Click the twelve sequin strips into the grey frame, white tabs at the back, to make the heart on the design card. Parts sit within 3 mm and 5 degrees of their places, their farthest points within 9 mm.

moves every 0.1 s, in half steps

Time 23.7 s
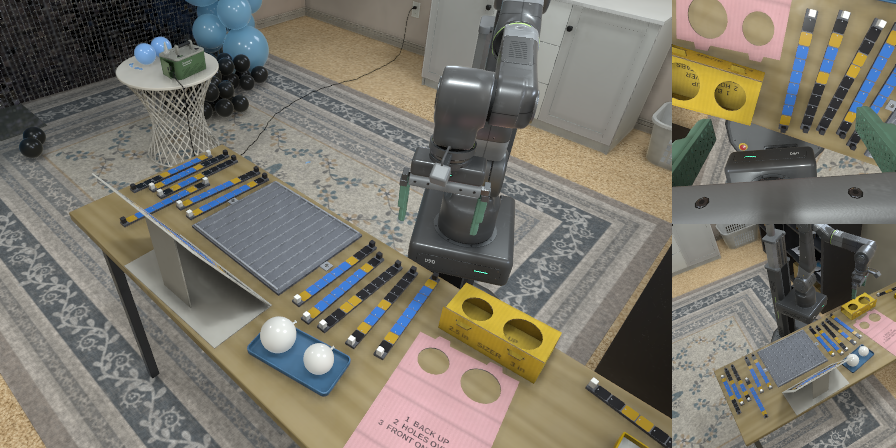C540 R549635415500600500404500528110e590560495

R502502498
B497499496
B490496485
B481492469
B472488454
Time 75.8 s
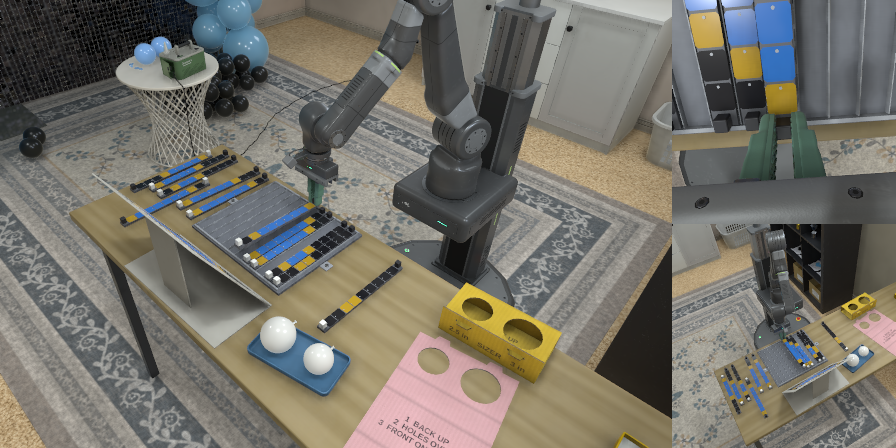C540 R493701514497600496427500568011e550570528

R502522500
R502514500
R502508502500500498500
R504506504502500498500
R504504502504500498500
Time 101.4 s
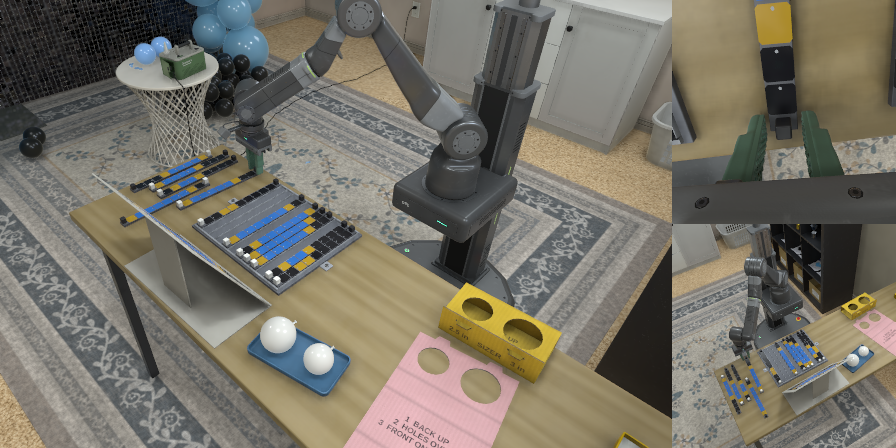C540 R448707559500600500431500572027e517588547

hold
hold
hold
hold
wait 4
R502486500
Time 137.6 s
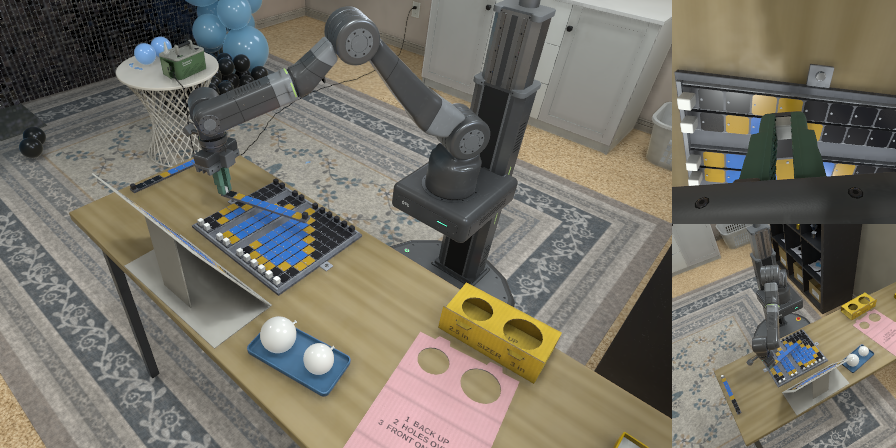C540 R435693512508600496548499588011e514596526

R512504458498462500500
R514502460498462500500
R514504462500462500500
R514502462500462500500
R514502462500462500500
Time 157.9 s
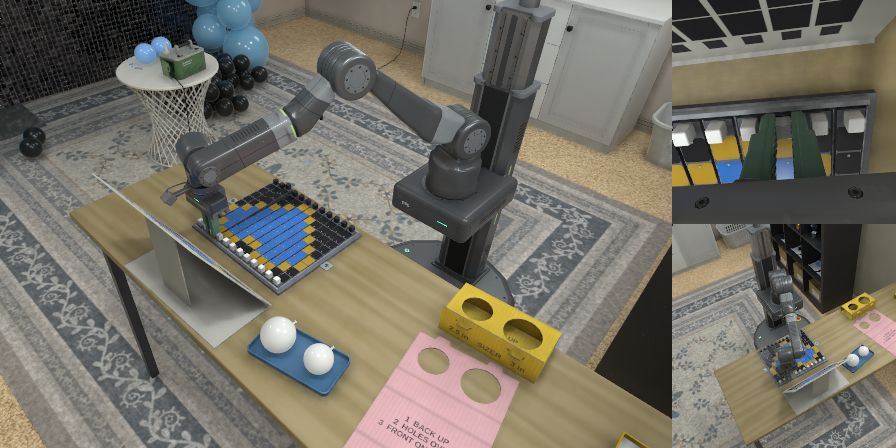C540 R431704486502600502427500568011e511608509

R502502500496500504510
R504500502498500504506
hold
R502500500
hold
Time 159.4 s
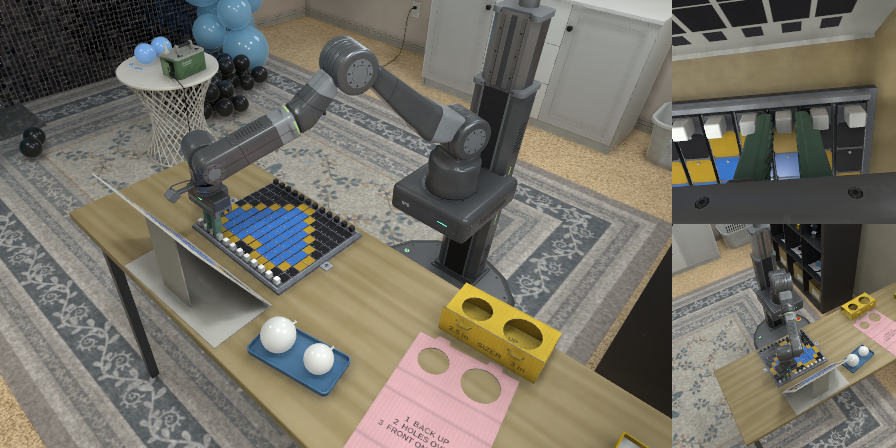C540 R433704487500600500427500568017e512606510

R546484548
R563488567500500500483
R575492577
R573498575
R557508561
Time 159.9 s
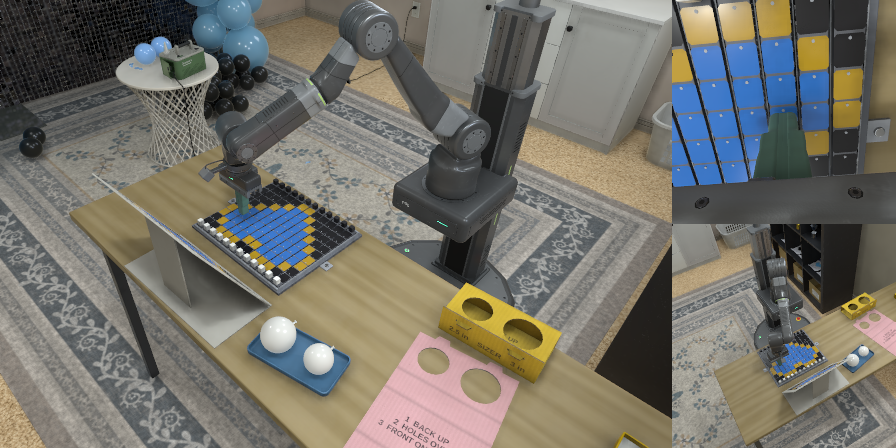C540 R449702505499600500427500568000e522590520

R540516540
R522520520
R508520506
R502520500
R502520500
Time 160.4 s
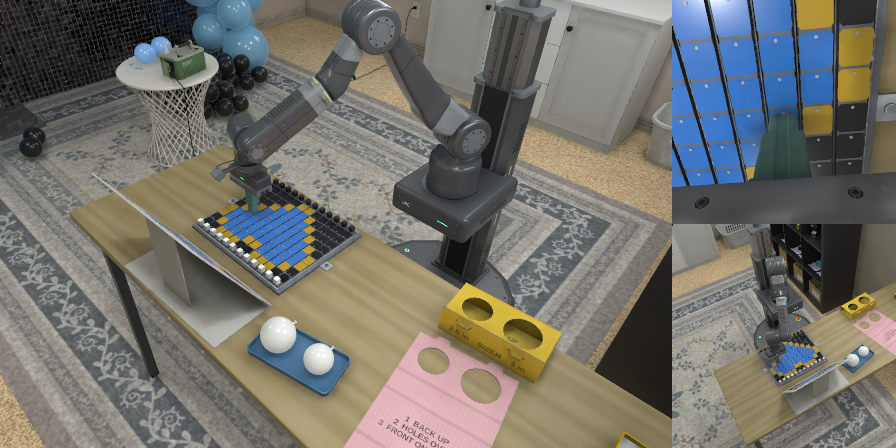C540 R453705509500600500427499568000e523589522

R502526500
R502532500
R502534500
hold
hold
R502512500
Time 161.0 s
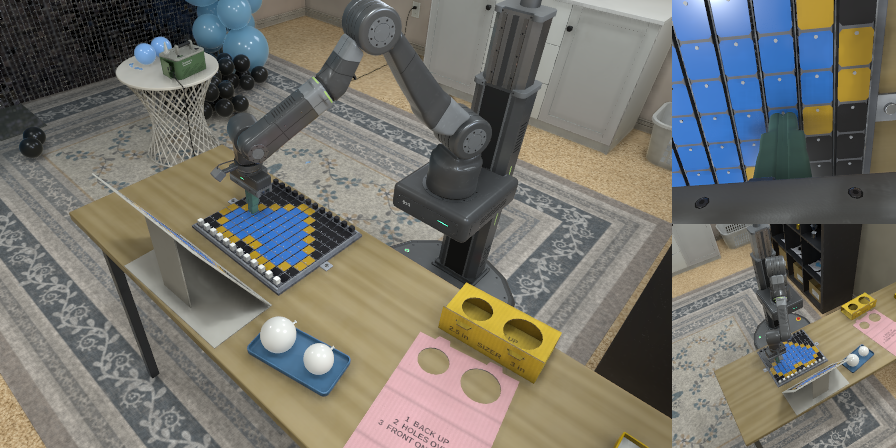C540 R453705509499600500427499568000e523589522

R504488500500500498540
R516454502500500500540
R530420504500500502540
R554408509500500502540
R568412513500500500540
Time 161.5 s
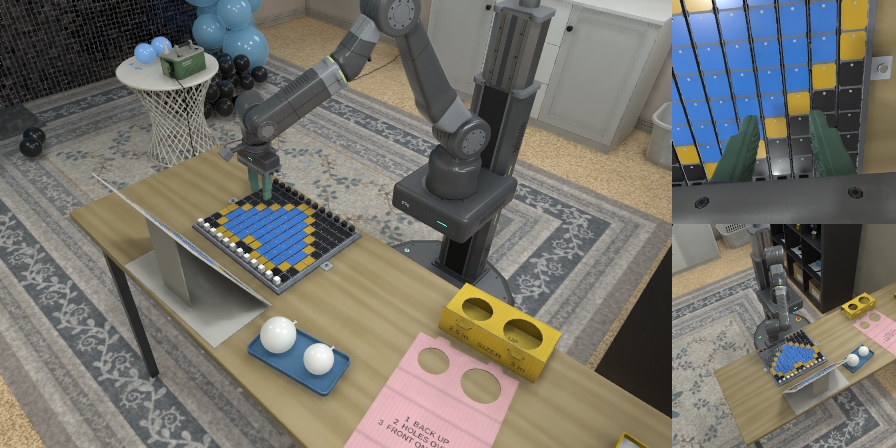C540 R461689510499600500427499568049e533580525

R578418515500500500540
R582422513500500500540
R584422513500500498532
R580424515
R576430515
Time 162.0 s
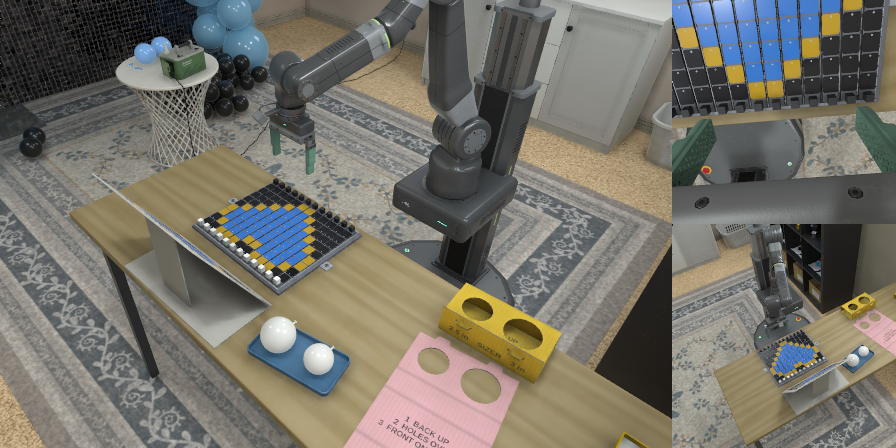C540 R482668514500600500427500569110e557566535

R568438513
R550454508
R530472504
R514490502
hold
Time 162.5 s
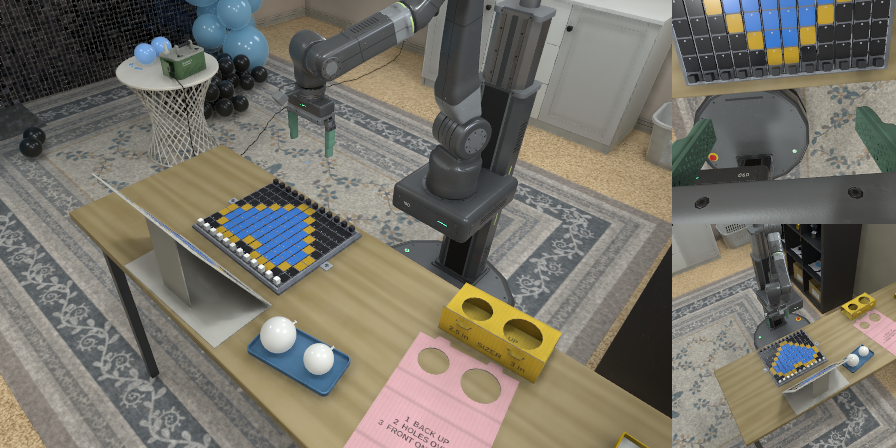C540 R491659516500600500427500568110e571562541

R502502500
hold
hold
hold
R500504500
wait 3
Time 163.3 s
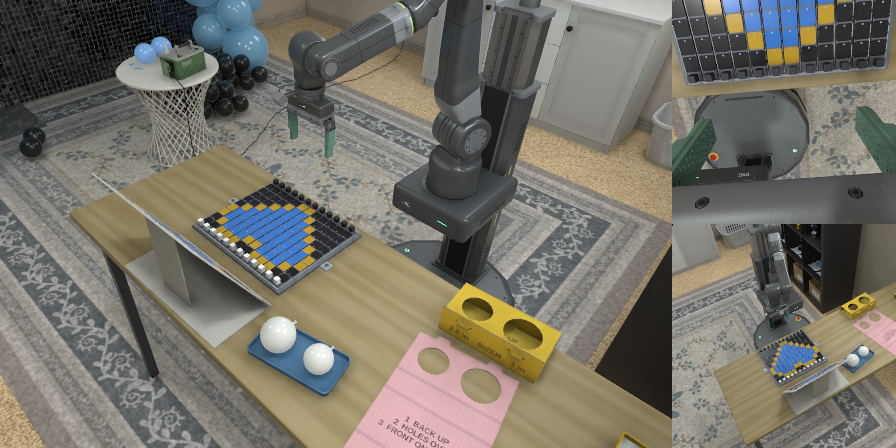C540 R491659516500600500427500568110e570562540

hold
hold
hold
hold
hold
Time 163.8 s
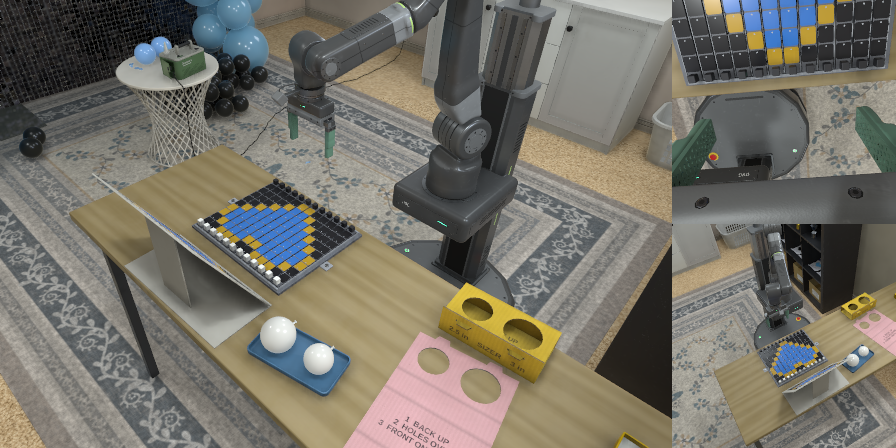C540 R491659516500600500427500568110e570562540

done
